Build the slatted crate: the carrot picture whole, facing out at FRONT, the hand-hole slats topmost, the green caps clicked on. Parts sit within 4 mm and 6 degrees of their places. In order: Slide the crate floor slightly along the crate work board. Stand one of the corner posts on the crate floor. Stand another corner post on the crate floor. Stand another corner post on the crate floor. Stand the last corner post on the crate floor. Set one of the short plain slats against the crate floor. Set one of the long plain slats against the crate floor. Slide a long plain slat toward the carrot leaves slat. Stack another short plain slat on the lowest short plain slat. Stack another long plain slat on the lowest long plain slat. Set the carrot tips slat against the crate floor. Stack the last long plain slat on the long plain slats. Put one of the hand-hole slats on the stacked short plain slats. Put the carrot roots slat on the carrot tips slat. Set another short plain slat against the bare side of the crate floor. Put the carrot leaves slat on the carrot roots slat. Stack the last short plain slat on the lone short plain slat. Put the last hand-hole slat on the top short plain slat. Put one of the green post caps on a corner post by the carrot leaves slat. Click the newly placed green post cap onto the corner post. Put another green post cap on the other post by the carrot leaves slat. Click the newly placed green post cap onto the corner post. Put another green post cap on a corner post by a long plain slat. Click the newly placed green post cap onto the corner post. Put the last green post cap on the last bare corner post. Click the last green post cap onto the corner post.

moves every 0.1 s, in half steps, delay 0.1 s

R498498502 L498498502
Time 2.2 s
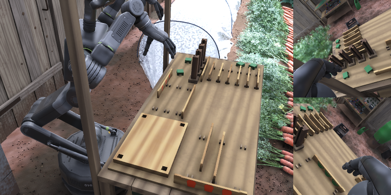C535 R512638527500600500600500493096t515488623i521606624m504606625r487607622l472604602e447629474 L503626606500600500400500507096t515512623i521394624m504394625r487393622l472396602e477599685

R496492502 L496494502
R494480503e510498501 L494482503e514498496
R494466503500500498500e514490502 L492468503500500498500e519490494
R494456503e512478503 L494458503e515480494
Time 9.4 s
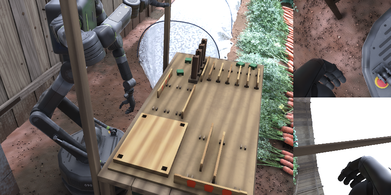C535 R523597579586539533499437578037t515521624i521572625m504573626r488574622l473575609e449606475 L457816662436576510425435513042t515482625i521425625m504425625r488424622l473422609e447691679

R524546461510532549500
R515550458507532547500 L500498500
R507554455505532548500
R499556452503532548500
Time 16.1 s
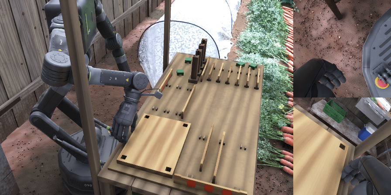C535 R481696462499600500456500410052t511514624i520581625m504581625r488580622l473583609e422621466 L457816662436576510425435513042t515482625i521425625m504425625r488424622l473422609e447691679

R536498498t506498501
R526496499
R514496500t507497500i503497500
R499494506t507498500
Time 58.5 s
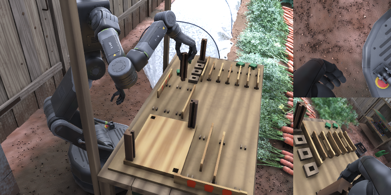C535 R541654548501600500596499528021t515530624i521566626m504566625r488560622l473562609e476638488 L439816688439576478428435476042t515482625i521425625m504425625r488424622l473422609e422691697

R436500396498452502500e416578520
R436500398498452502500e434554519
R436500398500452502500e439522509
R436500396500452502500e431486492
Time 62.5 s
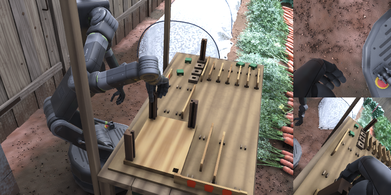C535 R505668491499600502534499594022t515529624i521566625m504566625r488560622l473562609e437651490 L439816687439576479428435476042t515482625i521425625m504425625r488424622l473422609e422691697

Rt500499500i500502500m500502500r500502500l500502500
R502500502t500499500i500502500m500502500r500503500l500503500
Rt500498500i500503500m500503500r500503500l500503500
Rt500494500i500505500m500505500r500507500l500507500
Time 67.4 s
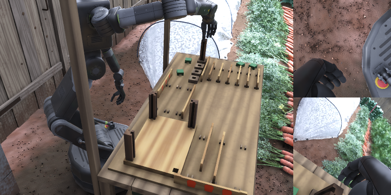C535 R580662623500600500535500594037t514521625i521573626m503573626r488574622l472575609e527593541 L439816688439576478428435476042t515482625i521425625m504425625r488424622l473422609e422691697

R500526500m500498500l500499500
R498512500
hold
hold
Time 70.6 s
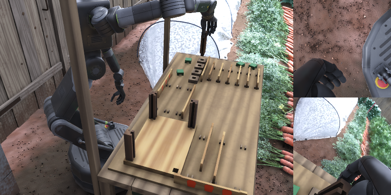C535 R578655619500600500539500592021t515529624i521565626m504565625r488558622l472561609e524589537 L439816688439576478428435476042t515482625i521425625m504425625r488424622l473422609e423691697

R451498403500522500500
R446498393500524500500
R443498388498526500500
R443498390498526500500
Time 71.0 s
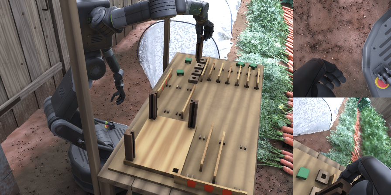C535 R569654599500600501553499585021t515529624i521565626m504565625r488558622l472561609e512585518 L439816688439576478428435476042t515482625i521425625m504425625r488424622l473422609e423691697

R448498399500524502500
R453500403498522502500
R461500418498518502500
R467500437498514500500e457678455
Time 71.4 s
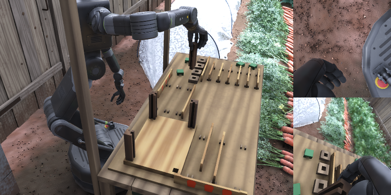C535 R557654576500600501568499574021t515529624i521565626m504565625r488558622l472561609e495598496 L439816687439576478428435476042t515482625i521425625m504425625r488424622l473422609e422691697

R474500447496514500500
R473500441496514502500t502512497i500491497
R465498425498516502500
R455500402496522502500
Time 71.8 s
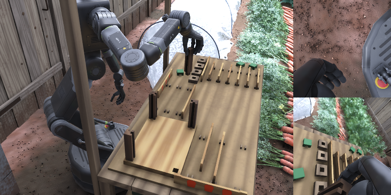C535 R550654564501600502575499566021t515529624i521564626m504565625r488558622l472561609e486635491 L439816687439576479428435476042t515482625i521425625m504425625r488424622l473422609e422691697

R449500385496526502500
R448500381496528502500
R453502383498526502500e426544504
R459500382498526502500e420516491
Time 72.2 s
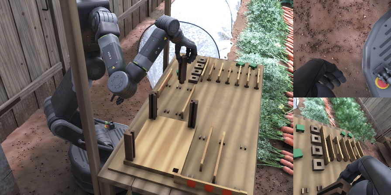C535 R540654541501600502586499551021t516528624i521564626m504565625r488558622l472561609e472658495 L439816687439576478428435476042t515482625i521425625m504425625r488424622l473422609e422691697

R466500379496526502500e424498486
R474498378496526502500e436492489
R480498375498526502500e442484486
R486498375498526502500e456486489
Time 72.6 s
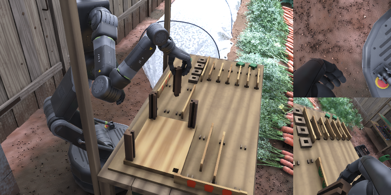C535 R532655515501600501594499533021t516528624i521564626m504565625r488558622l472561609e456660494 L439816687439576478428435476042t515482625i521425625m504425625r488424622l473422609e423691697

R488498375498526502500e475488493
R488498377498524502500
R490498376498524500500
R490496378496526500500
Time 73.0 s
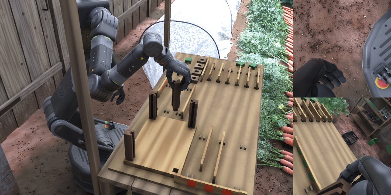C535 R529655488500600502599500515021t516528624i521564626m504565625r488558622l472561609e450658493 L439816687439576479428435476042t515482625i521425625m504425625r488424622l473422609e423691697

R490496378496526500500
R490496378498524500500
R490496376498524500500
R490496376498526500500
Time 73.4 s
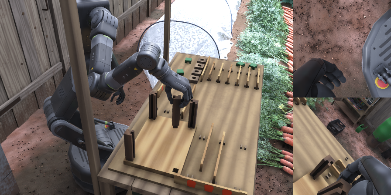C535 R526655461500600502600500496021t516528624i521564626m504565625r488558622l472561609e451654490 L439816687439576478428435476042t515482625i521425625m504425625r488424622l473422609e423691697

R490496378498526500500
R491496380498524500500
R492496392496522500500
R494496406496520500500
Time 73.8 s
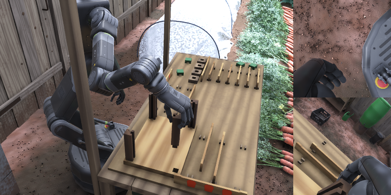C535 R524656434501600502597500477021t516528624i521564626m504565625r488558622l472561609e457645487 L439816687439576478428435476042t515482625i521425625m504425625r488424622l473422609e423691697

R496502428498516500500
R499512454498510502500
R499522476
R501526494
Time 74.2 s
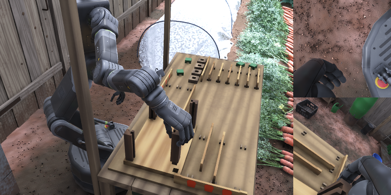C535 R522657418500600502594501465021t516528624i521564626m504565625r488558622l472561609e463636485 L439816687439576478428435476042t515482625i521425625m504425625r488424622l473422609e422691697

R502520502
R502506504498500498500
R500498504
hold
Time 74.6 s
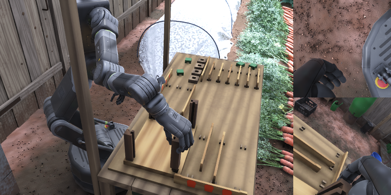C535 R522662416500600501594500465021t516528624i521564626m504565625r488558622l472561609e463638485 L439816687439576479428435476042t515482625i521425625m504425625r488424622l473422609e422691697

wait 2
R502496504
R503496506
R503496506
hold
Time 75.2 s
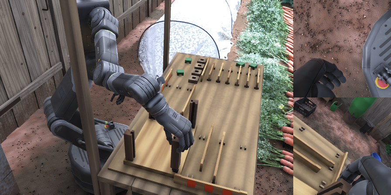C535 R523662416500600501594500465021t516528624i521564626m504565625r488558622l472561609e463638485 L439816687439576479428435476042t515482625i521425625m504425625r488424622l473422609e422691697

hold
R502496504
R505498506
R505504506500498500500
R502508504
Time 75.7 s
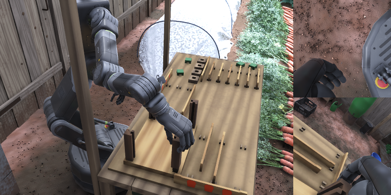C535 R523662417500600501594500465021t516528624i521564626m504565625r488558622l472561609e463639485 L439816687439576479428435476042t515482625i521425625m504425625r488424622l473422609e422691697

R500510502
R500510502
hold
hold
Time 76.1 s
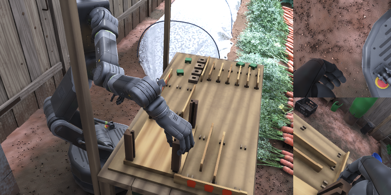C535 R523665417500600501594500466021t516528624i521564626m504565625r488558622l472561609e463639485 L439816687439576479428435476042t515482625i521425625m504425625r488424622l473422609e422691697

hold
R500502504
R500510504
R500514504
R502512504t500509498i500494498m500497499
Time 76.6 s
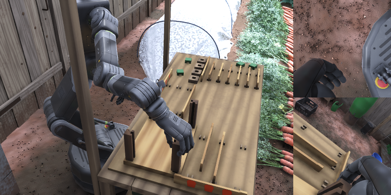C535 R523666417500600501594500466021t516528624i521564626m504565625r488558622l472561609e462640486 L439816687439576478428435476042t515482625i521425625m504425625r488424622l473422609e422691697

R502506504t500503500i500498500m500499500
R500500504t500499500i500501500m500501500r500501500l500501500
Rt500499500i500501500r500502500l500502500
Rt500499500i500502500m500502500r500503500l500503500
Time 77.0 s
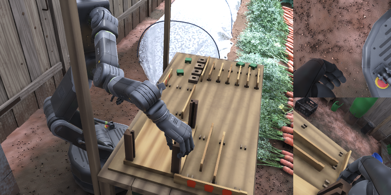C535 R523668417501600501594500466023t515527625i521565626m504565626r488559622l472561609e462641486 L439816687439576478428435476042t515482625i521425625m504425625r488424622l473422609e422691697

Rt500498500i500502500m500503500r500503500l500503500
Rt500495500i500506500m500506500r500507500l500507500
Rr500511500l500511500
Rr500510500
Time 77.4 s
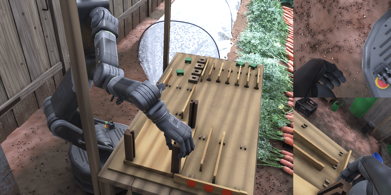C535 R523668417500600501594500466029t515524625i521568626m504569625r488563622l472566609e462641486 L439816687439576479428435476042t515482625i521425625m504425625r488424622l473422609e422691697

hold
hold
hold
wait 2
R500484504
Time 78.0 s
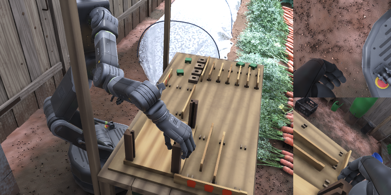C535 R523668417501600501594500466036t515521625i521572626m504572625r488573622l472575609e462641486 L439816687439576478428435476042t515482625i521425625m504425625r488424622l473422609e422691697

R500466504
R502446504
R502438504
R507444507500506502500
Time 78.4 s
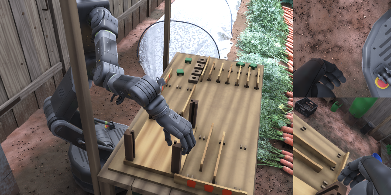C535 R523662417501600501594500466036t515521625i521572626m504572625r488573622l472575609e463639485 L439816687439576479428435476042t515482625i521425625m504425625r488424622l473422609e422691697

R511460511500512502500t500504500i500496500m500497500r500497500l500498500
R522478518498520500500t500507500i500493500m500495500r500494500l500495500
R529496523498526500500m500495500
R527502523500522500500t500506500i500494500m500495500r500494500l501495500
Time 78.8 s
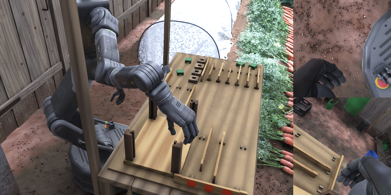C535 R526653419500600501591500458030t515524625i521569626m504570626r488570622l472573609e464636485 L439816687439576479428435476042t515482625i521425625m504425625r488424622l473422609e422691697

R520500518500516500500t500501500i500498500m500499500r500495500l501495500
R511500511500508500500t500505499i500496499m500498500
Rt500502500i500499500m500497500l500498500
Rt500503499i500497499m500498499l500499500
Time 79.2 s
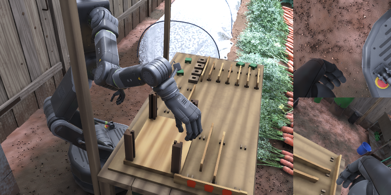C535 R530654422500600501585500447020t515529624i521563626m504566626r488563622l473566609e463639485 L439816687439576479428435476042t515482625i521425625m504425625r488424622l473422609e422691697

Rt500507498i499496499m500498499
Rt499500500i500501500m500499500
B500500506
Rt500496501 B500499516
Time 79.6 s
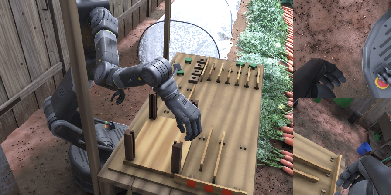C535 R530654422500600501585500447012t515535623i521560625m504563625r488563622l473565609e463639485 L439816687439576479428435476042t515482625i521425625m504425625r488424622l473422609e422691697

Ri500501500 B501498528
B502498539
B502497548
B502496557
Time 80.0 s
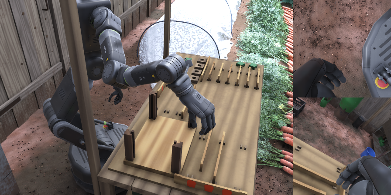C535 R545654430500600501588500453017t515531624i521563625m504563625r488563622l473565609e474639488 L434816688441576474430435470042t515482625i521425625m504425625r488424622l473422609e417691696

B502496565
B502496570
B502496575
B502496577
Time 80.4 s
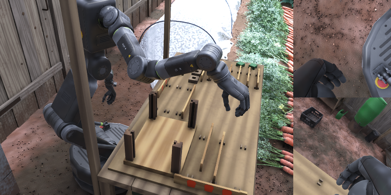C535 R579654455500600501596500471017t515531624i521563625m504563625r488563622l473565609e498639499 L421816687447576463437435457042t515482625i521425625m504425625r488424622l473422609e402691692

B503496578
B503495576
B502495573
B502496571
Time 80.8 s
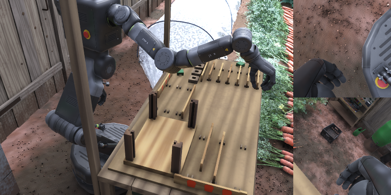C535 R614654494500600500600500494017t515531624i521563625m504563625r488563622l473565609e525639517 L406816683457576452448435444042t515482625i521425625m504425625r488424622l473422609e386691683

B502497564
B502497555
B502497548
B501498537
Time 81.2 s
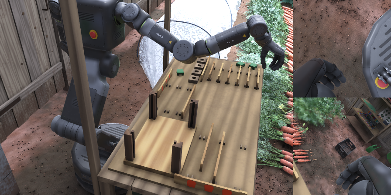C535 R635654532500600500599500514017t515531624i521563625m504563625r488563622l473565609e543639538 L394816676467576444460435435042t515482625i521425625m504425625r488424622l473422609e375691673

B501498526
B500499515
hold
hold
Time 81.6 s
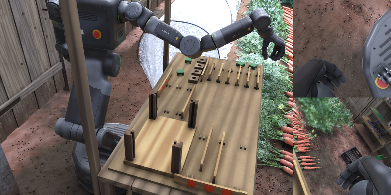C535 R642654550500600500597500523017t515531624i521563625m504563625r488563622l473565609e550639548 L389816673472576441466435432042t515482625i521425625m504425625r488424622l473422609e370691668

hold
hold
hold
R499510510500504500500
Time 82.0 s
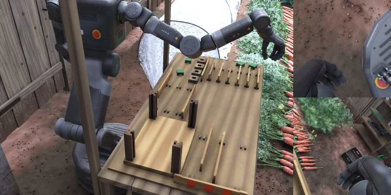C535 R642654550500600500597500523017t515531624i521563625m504563625r488563622l473565609e550639548 L389816672472576441466435432042t515482625i521425625m504425625r488424622l473422609e370691668

R500522518500512500500
R501540528500520500500
R502554540500524500500
R503570548500530500500
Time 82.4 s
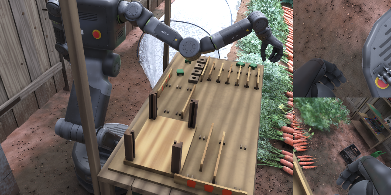C535 R642660553500600501599500514017t515531624i521563625m504563625r488563622l473565609e548643547 L389816673472576442466435432042t515482625i521425625m504425625r488424622l473422609e370691668

R504578554500536500500
R504574550500534500500
R505558542500526498500
R501542530500520498500
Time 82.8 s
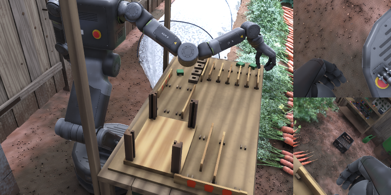C535 R643676563499600500600501490017t515531624i521563625m504563625r488563622l473565609e546650549 L389816673472576441466435432042t515482625i521425625m504425625r488424622l473422609e370691668

R500526520500514500500
R499510512
hold
R498498502
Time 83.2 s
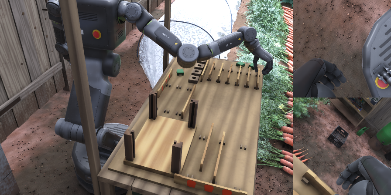C535 R644683568500600500598500479017t515531624i521563625m504563625r488563622l473565609e546653551 L389816673472576442466435432042t515482625i521425625m504425625r488424622l473422609e370691668

Re499494494
hold
hold
R498506502
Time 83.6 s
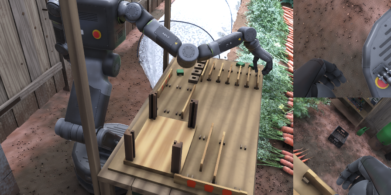C535 R644683568500600500598500480017t515531624i521563625m504563625r488563622l473565609e546652551 L389816672472576441466435432042t515482625i521425625m504425625r488424622l473422609e370691668

R498518502
R498532500
R500536502t500502500i500498500m500498500r500498500l500498500
R500530502t500503500i500499500m500499500
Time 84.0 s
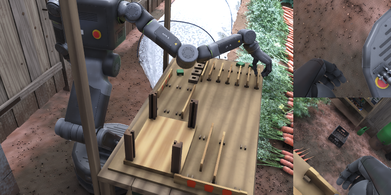C535 R644687568500600500598500480017t515531624i521563625m504563625r488563622l473565609e545653551 L389816673472576441466435432042t515482625i521425625m504425625r488424622l473422609e370691668

R498522502t500501500i500499500m500498500
R496510502t500503499i500498499
R498502502t501508498i500495499m500497499
Rt500499500i500499500m500499500
